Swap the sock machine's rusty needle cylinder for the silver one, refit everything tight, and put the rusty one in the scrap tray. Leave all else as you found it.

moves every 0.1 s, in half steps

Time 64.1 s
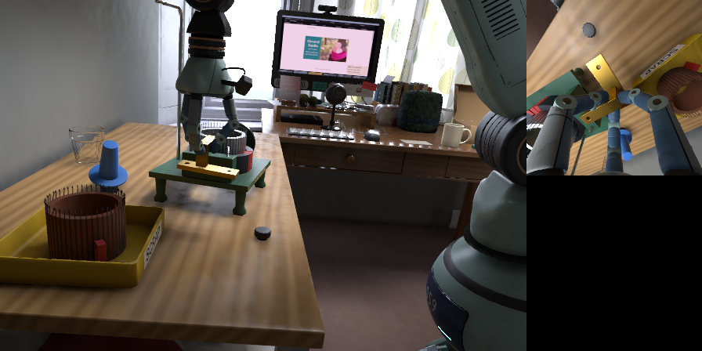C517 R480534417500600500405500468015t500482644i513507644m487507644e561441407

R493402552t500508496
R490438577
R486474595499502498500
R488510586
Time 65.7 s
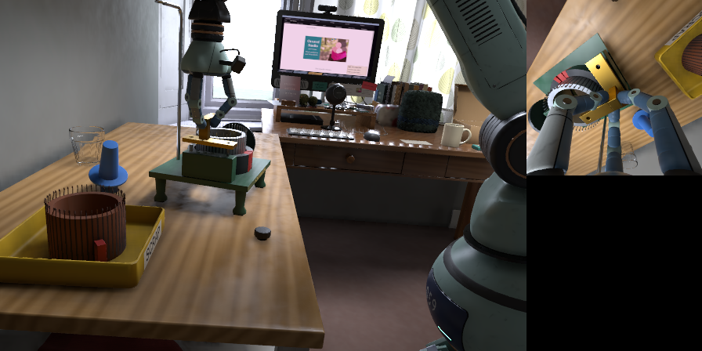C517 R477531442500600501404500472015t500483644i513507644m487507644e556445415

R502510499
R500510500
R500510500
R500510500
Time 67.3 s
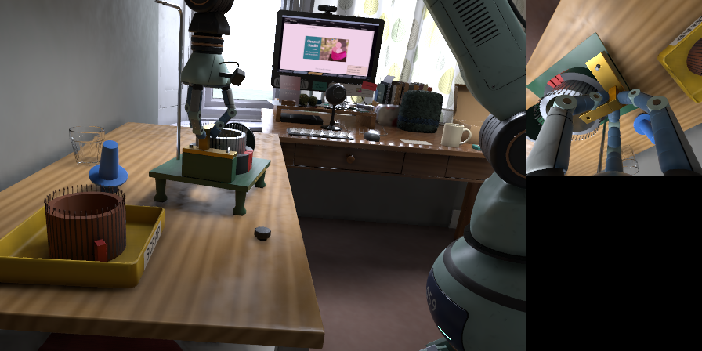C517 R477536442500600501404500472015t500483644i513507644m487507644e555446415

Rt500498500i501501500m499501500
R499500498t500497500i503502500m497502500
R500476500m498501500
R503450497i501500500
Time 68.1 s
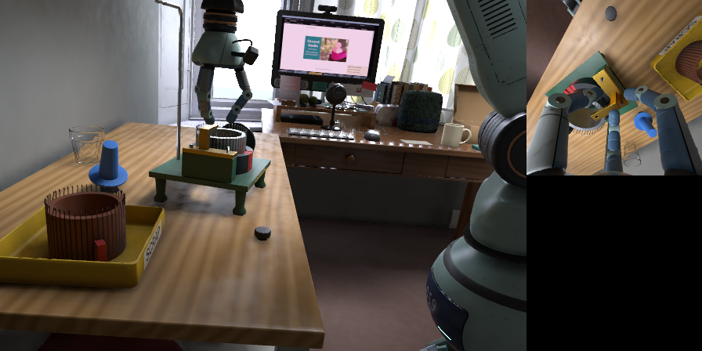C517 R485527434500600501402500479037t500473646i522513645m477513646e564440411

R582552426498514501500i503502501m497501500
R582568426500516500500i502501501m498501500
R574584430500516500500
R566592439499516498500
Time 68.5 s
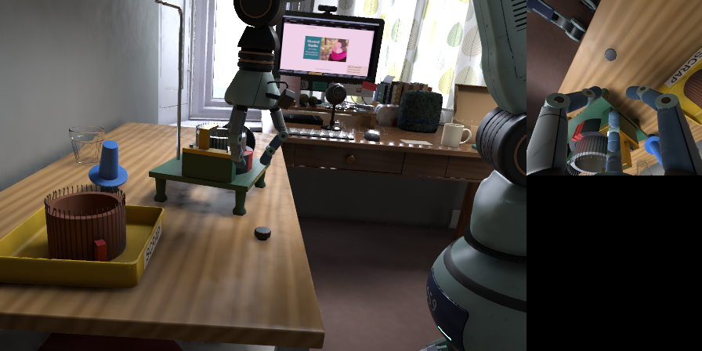C517 R501543418499600501400499490041t500471646i524514647m475514646e575435406

R555600450498514499500
R540600464498514501500
R521584480500512500500
R510560491500510500500
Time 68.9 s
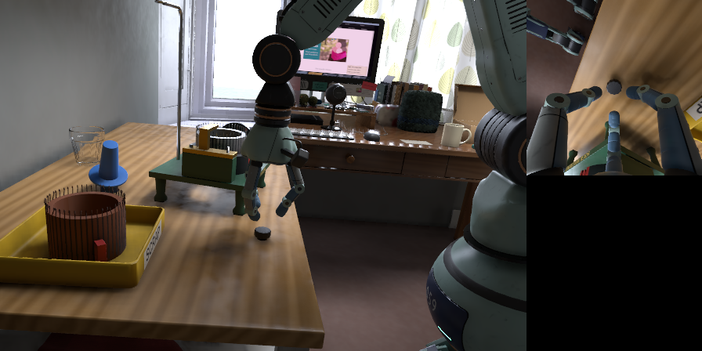C517 R508563411500600501400500500041t500471646i525514647m475514646e570437405

R503532497
R500510500
hold
hold
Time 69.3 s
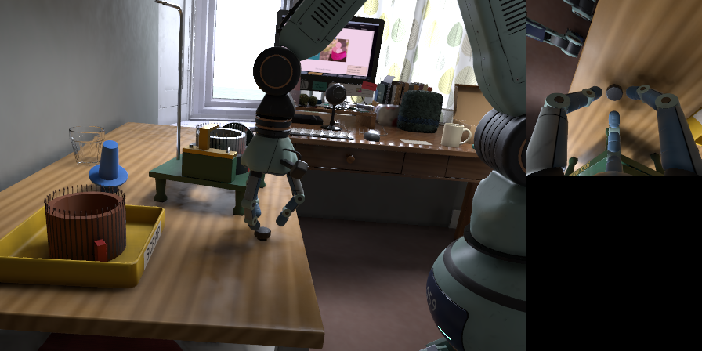C517 R509565411500600500400500502041t500471646i525514647m475514646e567438405

R500516500t500501500i497498499m502499500
R502532499t500505499i493496498m507496498
R500534500t500501500i498499500m502499500
R500524500t500505499i494497498m506497498
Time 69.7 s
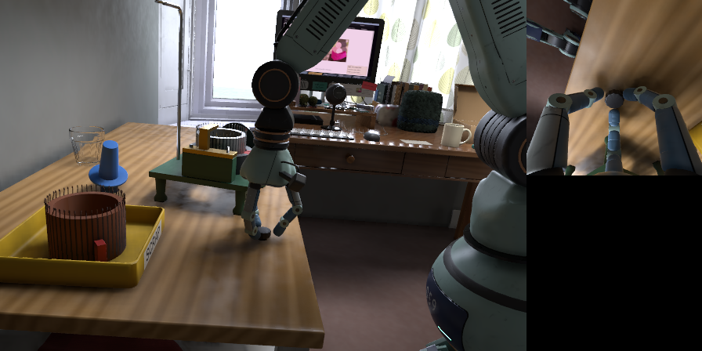C517 R509571411500600500400500502034t500474646i521512646m479512646e564440405

R502514499t500508501i494496501m506496501
Rt500510501i492495501m508495501
Rt500510501i503502501m497502501
Rt500501498i497498498m503499498
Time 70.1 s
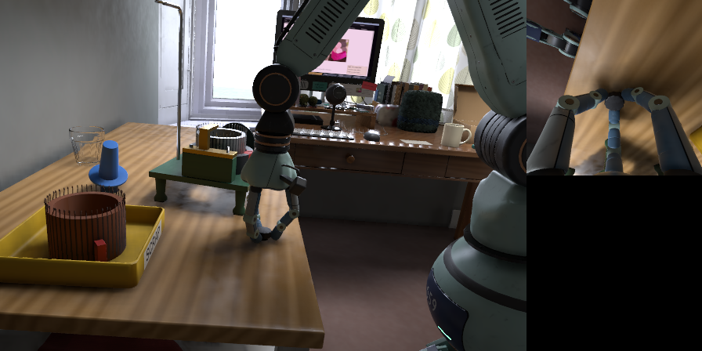C517 R509572411500600500400500502026t500481648i519512647m481511647e563441405

Rt500504496i491494494m509495494
Rt500505495i484490491m515492492
Rt500504497i490495495m508496496
Rt500504498i491496496m507498497
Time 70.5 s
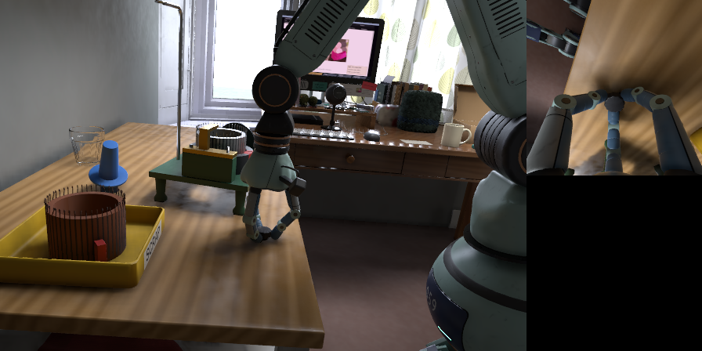C517 R509572411500600500400500502024t500480645i518509645m483509645e562441405

R500496500
R498476501
R495448503
R490418515
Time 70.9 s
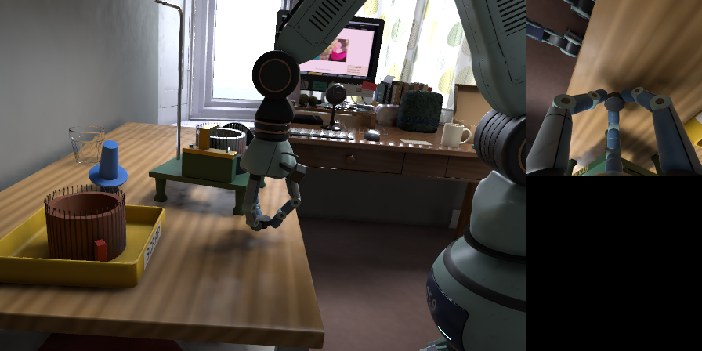C517 R508564412500600500400500502024t500480645i518510646m482509645e566439405

R481398528m508499497
R466396544t500505498i489496495m510498497
R456402560499500498500t500506498i488495495m511498496
R445412573t500507497i487494494m512497495
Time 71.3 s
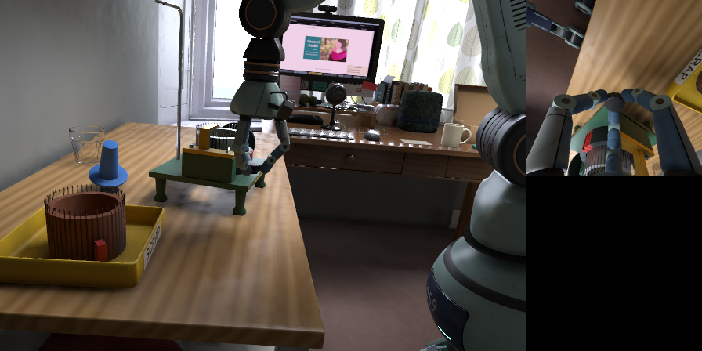C517 R501542422500600500400500501024t500480645i517510646m483510645e574435406

R441428580
R444452575m512496495
R453478564i486494494
R470508541
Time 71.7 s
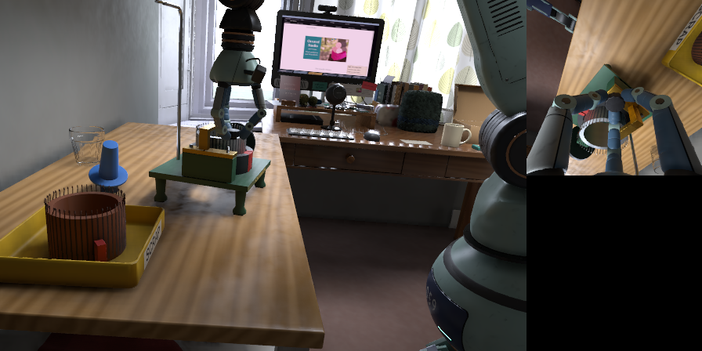C517 R491533436500600499400500501023t500481645i518510646m483510645e568438411

R485528521i486494493
R493524506
hold
hold
hold
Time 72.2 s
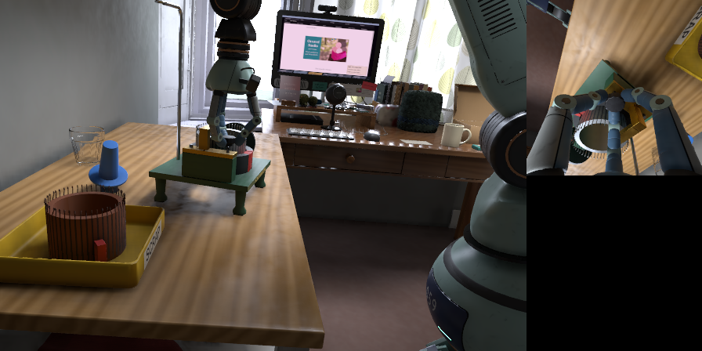C517 R489537439500600500400500501023t500481645i517510646m483510645e564440412

Rt500506498m513497495
R502502499
R502504499
R500508500
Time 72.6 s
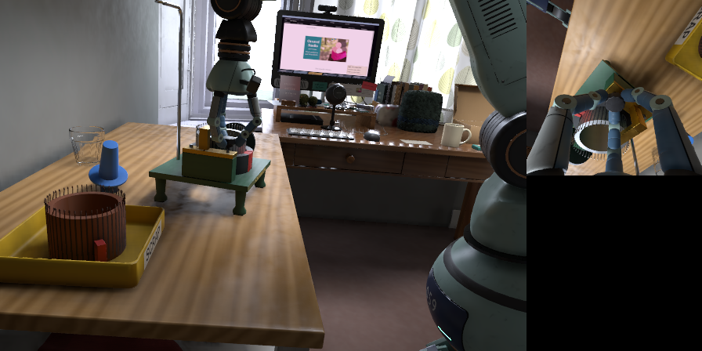C517 R489538439500600500400500501023t500481645i517510646m483510645e564440412

R500510500t500502499i490496496m509499497
R500512500
R500512500i489496495
R500510500
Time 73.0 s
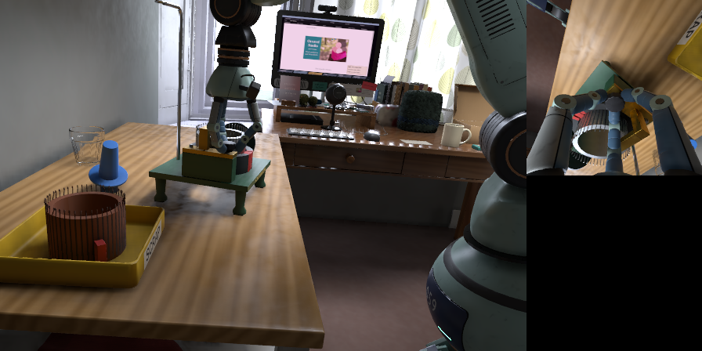C517 R489540439500600500400500501024t500480645i518510646m483510645e564440412

R500506500
R500506500t500504499i488495495m511498496
Rt500505498i486495494m512497495
Rt500506497i485494493m513497494
R500506500500502500500t500506498
R500506500500530500500i486495494m513497495
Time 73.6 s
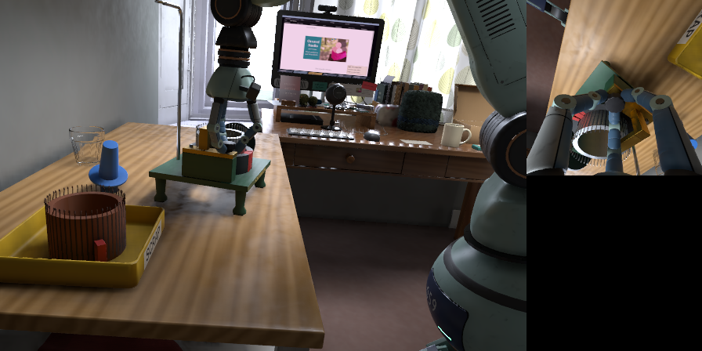C517 R489541439500600500400500505023t500480645i517510645m483510645e564440412

R500506500500568500500
R500506500500590500500m512497495
R500506500500594500500
R500500500500568500500
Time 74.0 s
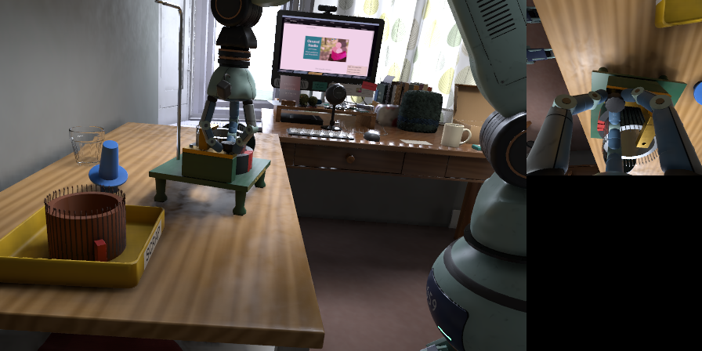C517 R489541439500600500421499562023t500481645i518510645m484510645e564440412

R500494500500530500500
R500492500t500505498i486496494m511497495
Rt500502499i488497495m508498497
R498494501500500500500t500503499i486496494m510497496
Rt500505498i484495492m511496495
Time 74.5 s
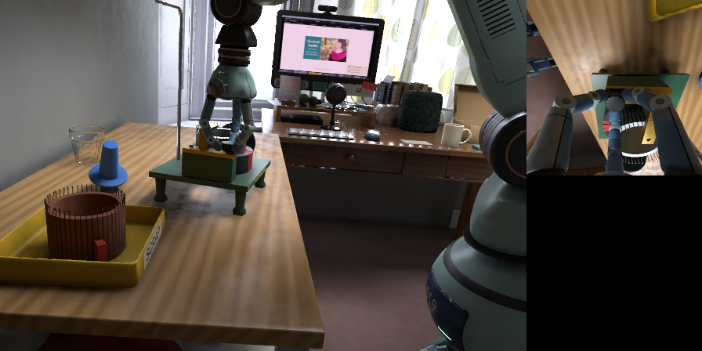C517 R489540439500600500425500567024t500480646i518510646m483511645e564440412

Ri485495493
R500496500t500502499i493498497m505499498
R500498500t500499500i501500500m500501500
R500490500503468503500t500497500i503502500m498502500
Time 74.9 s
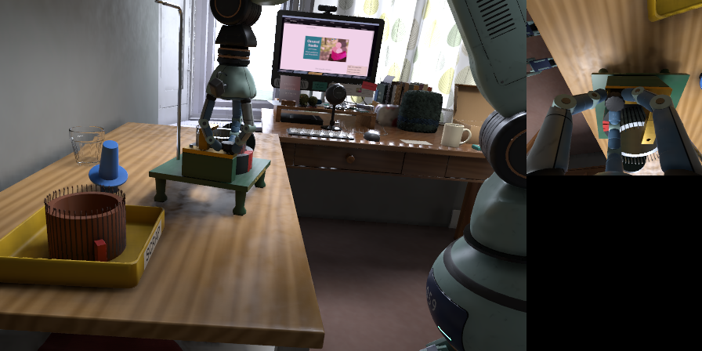C517 R489540439500600500425500566025t500479646i518510646m482511646e564440412

R498478501507424504500t500500499i500501500m500501500
R500470500504398501500t500499500i501501500m499501500
R500472500498390494500
R498482501496390493500m498500500
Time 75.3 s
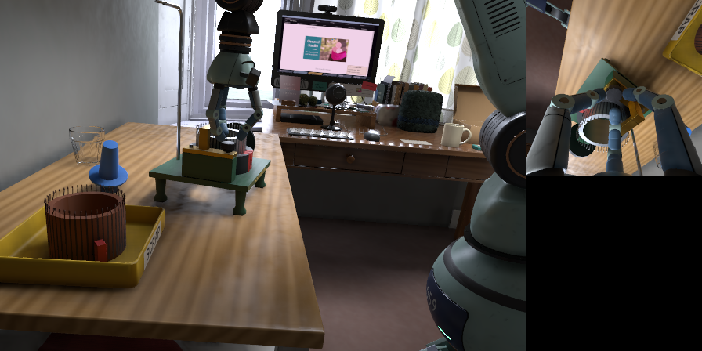C517 R489534439499600501400499495029t500477646i520511646m481512646e566439411

R498494501497390495500t500501501i499499501m500499501
R500502500499388498500t500503501i496498501m502498501
R500506500500390500500t500504500i496498500
R500506500500390500500t500505500i495497500m504497500
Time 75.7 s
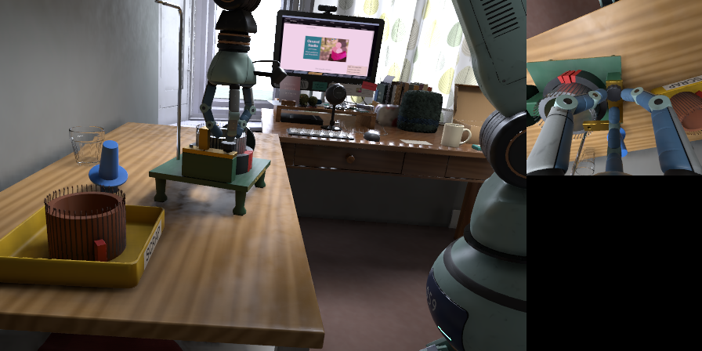C517 R489534439500600500436500423024t500480647i517510647m483510647e565439412

R500502500499388498500t500505500i495497500m504497500
R500502500499390498500t500504500i496498500m504498500
R500500500500390500500t500505498i493496497m507496497
R500500500500390500500t500501500i499499500m501500500
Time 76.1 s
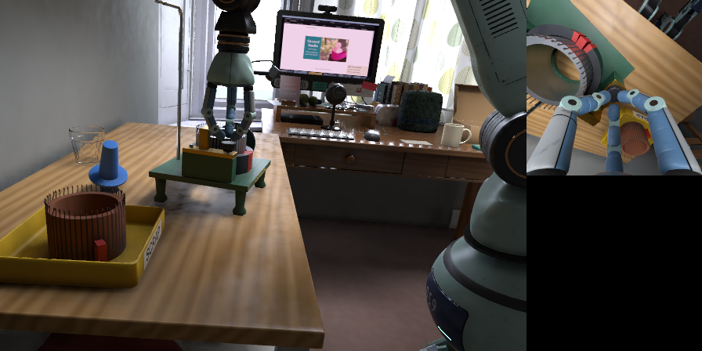C517 R489534439500600500513500401011t500486646i511506646m488506645e565439412

R500500500500390500500m500500501
R500504500500390500500i502501501m499501501
R500510500500392500500
R500514500500426500500
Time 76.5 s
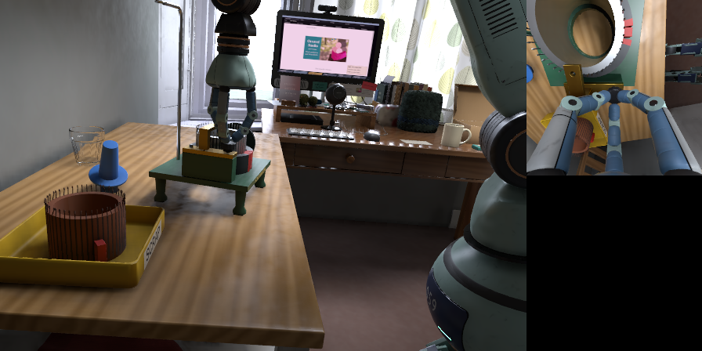C517 R489536439500600500579500439013t500485647i512507647m488507646e565440412

R500514500500478500500
R500512500500540500500
R500512500500588500500m500501501
R500512500500614500500
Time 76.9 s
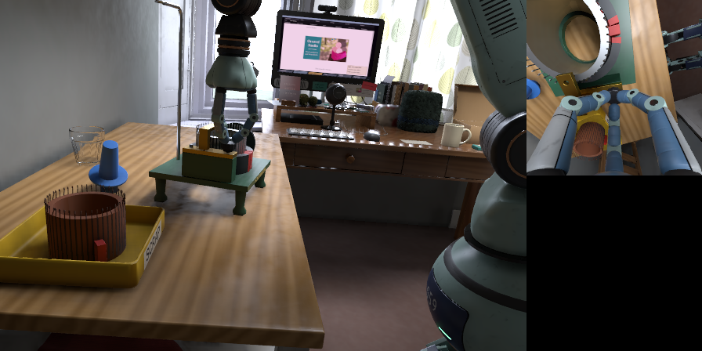C517 R489536439500600500551500414012t500485647i512506646m488507646e565440412

R500512500500620500500
R498512501500622500500i501502502m499501502
R499512502500622500500i500503502
R501512502500620500500m498502502
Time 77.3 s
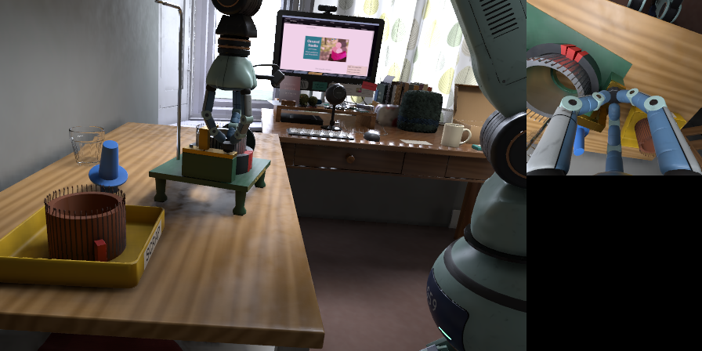C517 R489536439500600500477500403012t500485647i513505646m489507646e565440412

R500512500502622499500i500504502
R498512501502622499500m497502502
R498512501500622500500i501505502
R498512501500622500500
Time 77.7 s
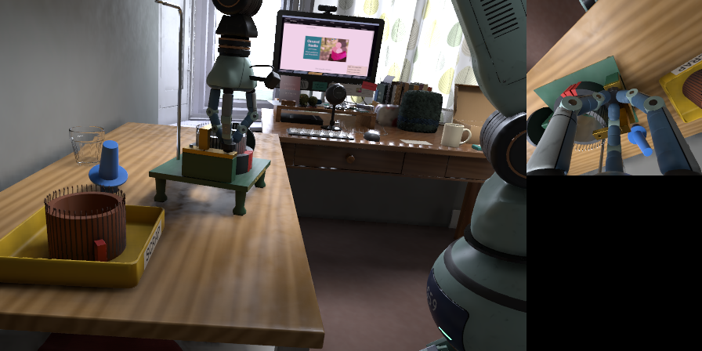C517 R489536439499600500410500456012t500485647i512505646m488506646e565440412

R499512502500622500500
R498512501500622500500i501506502
R498512501500622500500m496503502
R499512502499622498500i501507503
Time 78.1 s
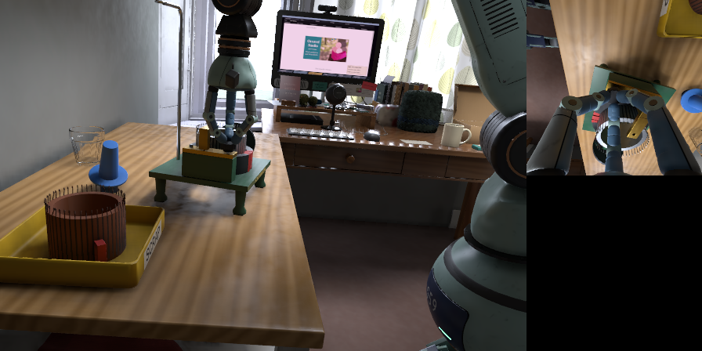C517 R489536439500600500415499552012t500485647i512506646m488506646e565440412

R501512502498620501500m496503503
R501512502500620500500
R501512502499620498500i503506503m496504503
R498514501499622498500
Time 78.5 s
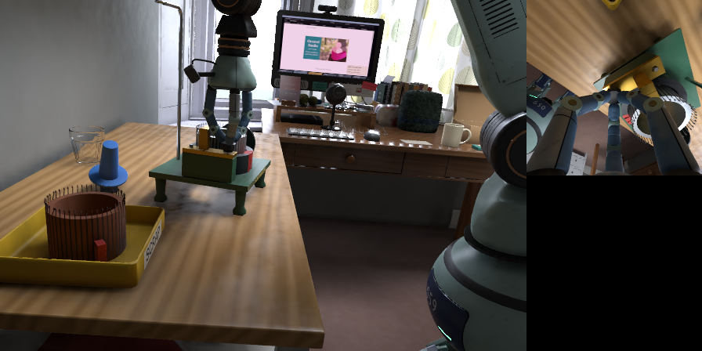C517 R489536439500600500486500599011t500485647i511507646m488507646e565440412

R500514500500622500500
R501514502500622500500i504507503
R501514502500624500500
R501514502500622500500i505506503
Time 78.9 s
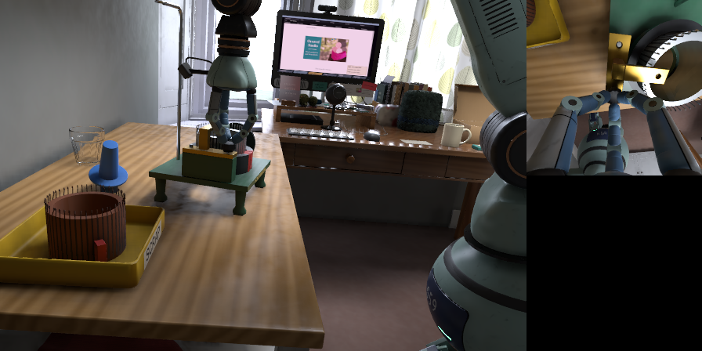C517 R489536439500600500568500573012t500485647i511507646m488507646e565440412

R500514500500620500500m495504503
R500514500500620500500
R500514500500620500500i506506503
R501514502500586500500
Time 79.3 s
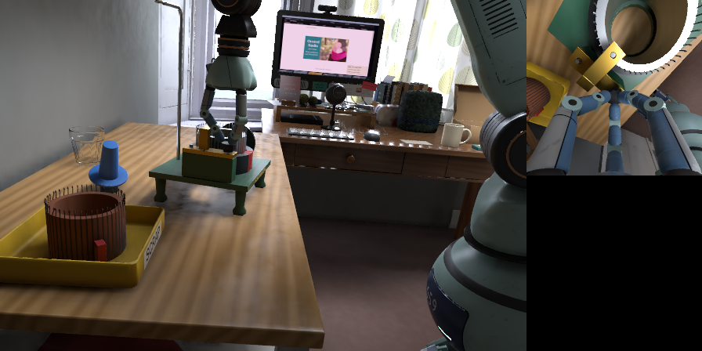C517 R489536439500600500600500497012t500485647i511508647m488508646e565440412

R501514502500540500500i506506502
hold
Rm494503503
Ri506504503
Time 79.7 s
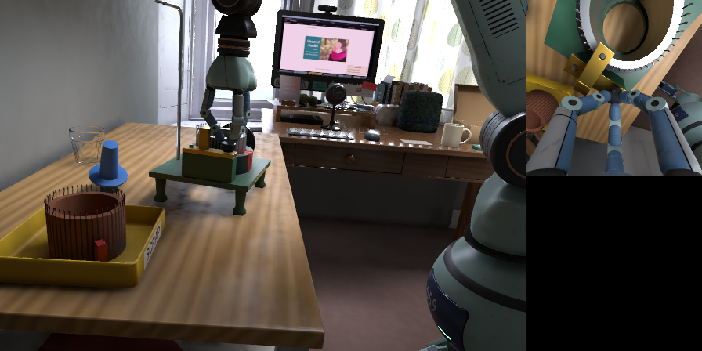C517 R489536439500600500599500488013t500485647i512509646m488508646e565440412

R500506500499496498500
R500496500499486498500i506503503m493503503
R500494500500454500500
R502496501500414500500i501499500m496501501
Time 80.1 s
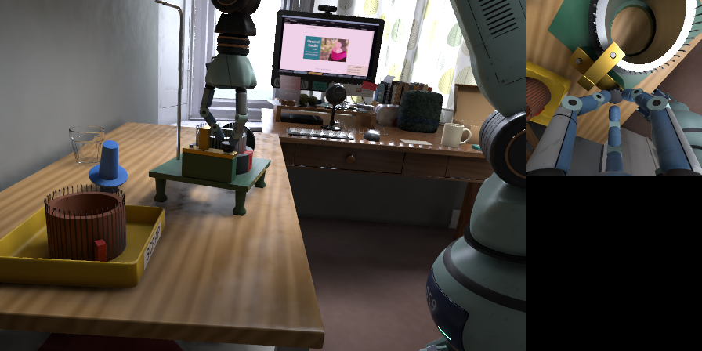C517 R489535439500600500599500514021t500485647i517512649m483510649e565440412

R502498499500388500500i496496498m503498498
R500500500500382500500m505497498
R498500501500380500500
R500500500500380500500
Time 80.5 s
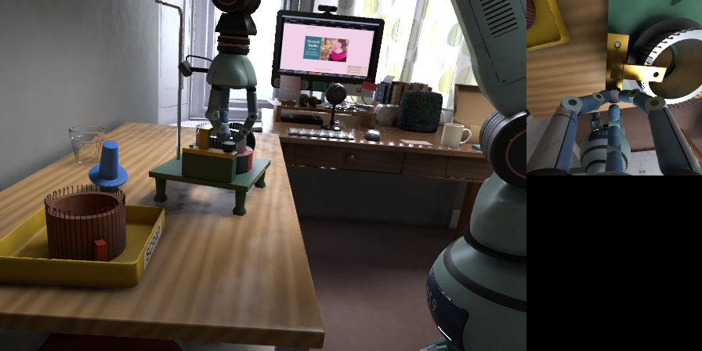C517 R489535439500600500562500579015t500485647i514508647m486508647e565440412

R500500500500382500500
R500500500500380500500
R500500500499380498500
R500500500499382498500
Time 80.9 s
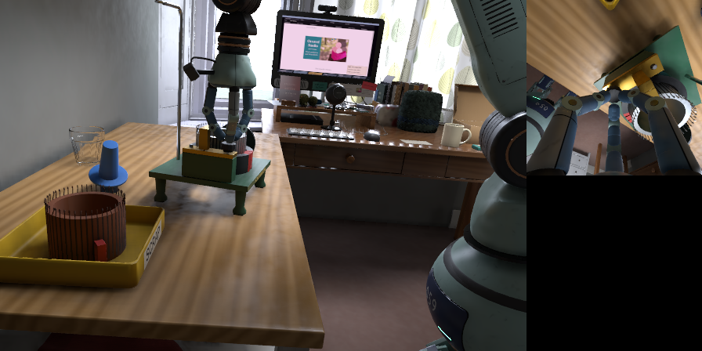C517 R489535439500600500467500595014t500485647i513508647m487507647e565439412

R500500500500382500500
R500500500500380500500
R500500500499380498500
R500500500499380498500
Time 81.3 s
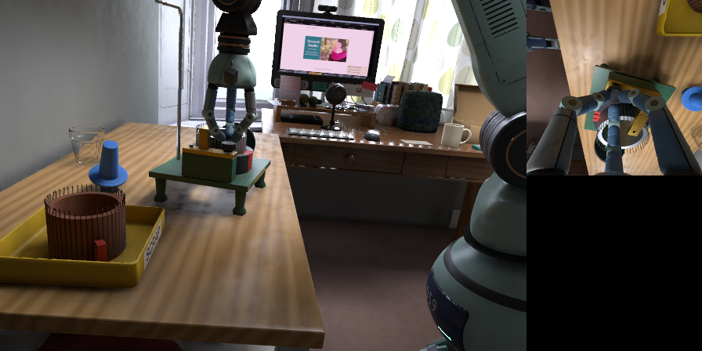C517 R489535439500600500410500544014t500485647i513508647m487507647e565439412

R500500500499380498500
R500500500500380500500
R500500500500382500500
R500500500500382500500
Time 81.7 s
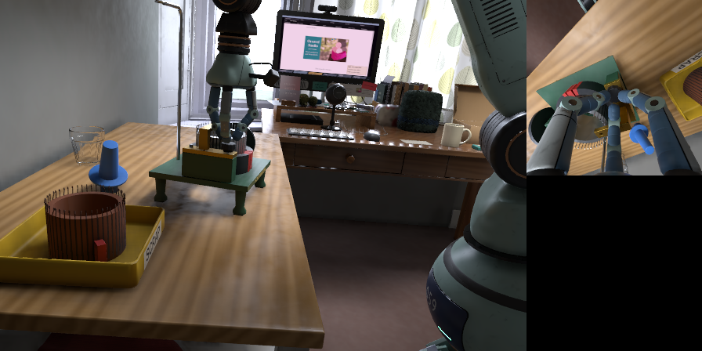C517 R489535439500600500414500449014t500485647i513508647m487507647e565439412

R500500500499380498500
R500500500499380498500
R500500500500382500500
R500500500500382500500
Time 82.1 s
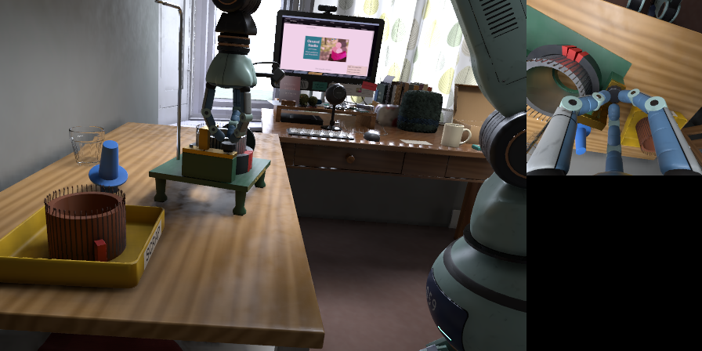C517 R489535439500600500475500403014t500485647i513508647m487507647e565439412

R500500500500382500500
R500502500500380500500
R500504500500382500500
R500506500500384500500
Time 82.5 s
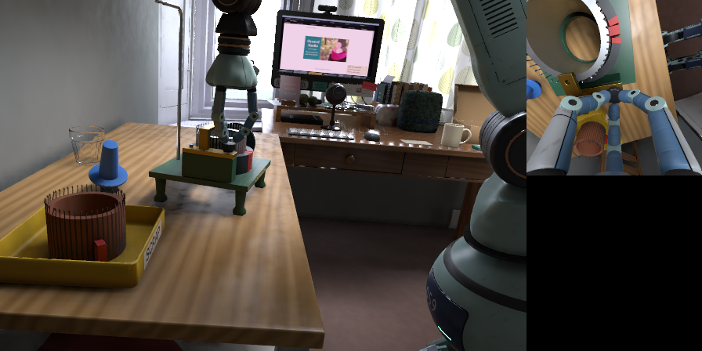C517 R489535439500600500568500427014t500485647i513508647m487507647e565440412

R500510500500422500500
R500512500500478500500
R500512500500540500500i500499500
R499512502500590500500
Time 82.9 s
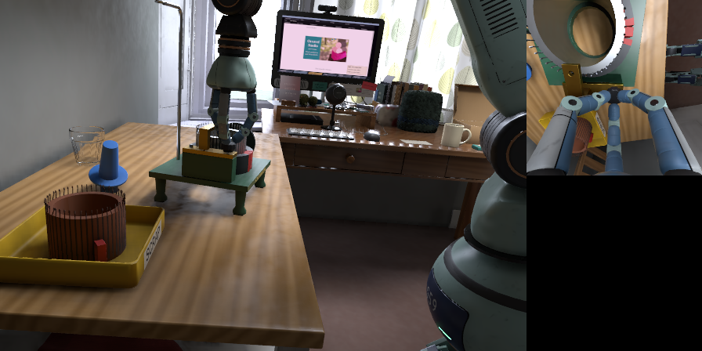C517 R489536439500600500570500428013t500485647i513507646m488507646e565440412

R499512502500614500500
R500512500500622500500m499501501
R500512500500624500500i499501501
R498512501500622500500
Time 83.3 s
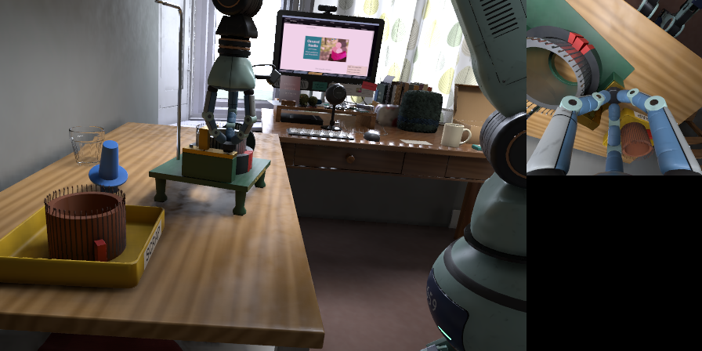C517 R489536439499600500489500401013t500485647i513506646m488507646e565440412

R498512501502622499500
R498512501501622498500i499502501
R499512502500622500500
R499512502500624500500i499503501
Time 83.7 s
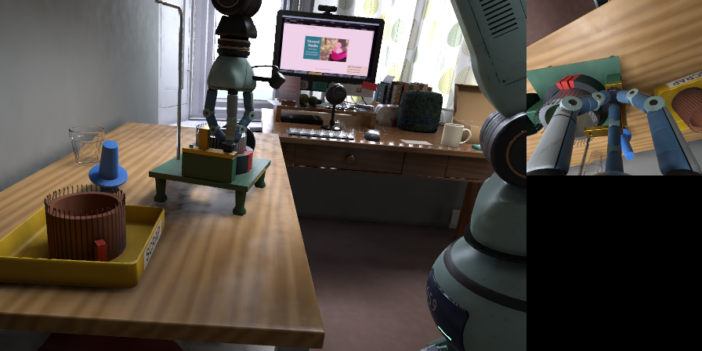C517 R489536439499600500416500446012t500485647i512506646m489507646e565440412

R501512502500624500500m498501502
R501512502500624500500i500503502
R501512502500622500500i500504502m497501502
R500512500499624498500
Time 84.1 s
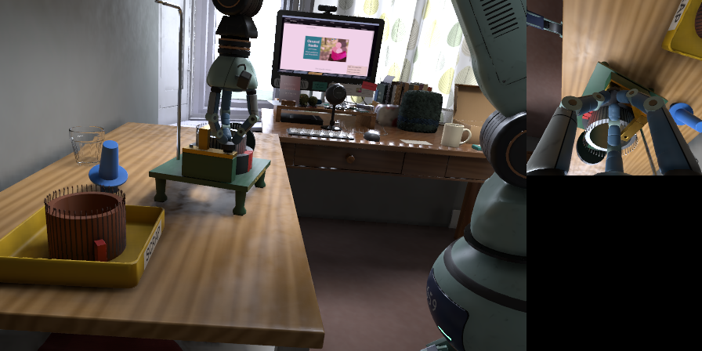C517 R489536439499600500405499532012t500485647i512506646m488507646e565440412

R500512500499624498500m497502502
R501512502500622500500i501505502m497502502
R501512502500622500500
R500512500500624500500
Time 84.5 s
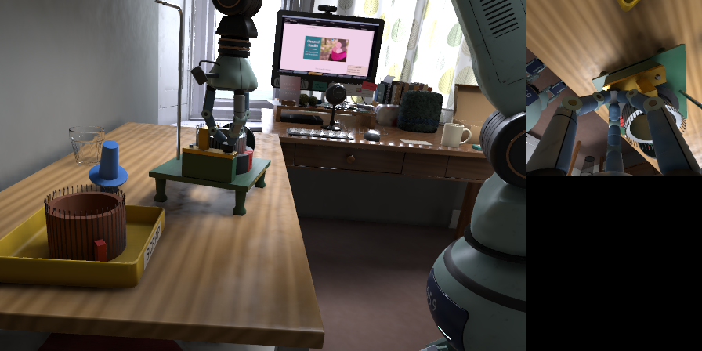C517 R489536439499600500466499594012t500485647i512506646m488507646e565440412

R500512500499622498500m496502502
R500512500500624500500i502506502
R501512502500622500500
R501512502498622501500
